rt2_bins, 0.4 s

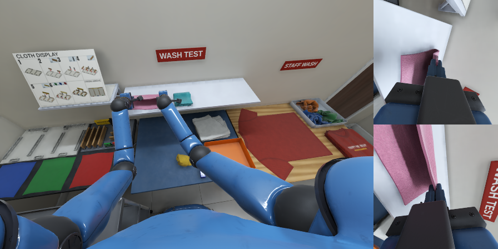R 784 75 1217, 86 9 -50, 50 4 87, 7. L 785 287 1217, 86 4 -50, 50 2 87, 3. Base. Head -6 52. Camera 105 -8 1761, 61 -7 -79, -11 -99 0

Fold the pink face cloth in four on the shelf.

0 121 129 124 127 123 128 255 123 129 124 127 123 128 252 128 128 128 128 128
